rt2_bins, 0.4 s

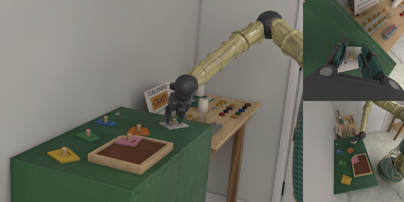R 697 -401 939, 34 -59 -73, -87 -50 0, 39. Base. Camera 163 1401 1512, 32 -91 -26, -94 -35 6

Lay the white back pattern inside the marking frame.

0 129 128 127 128 128 128 254 128 128 128
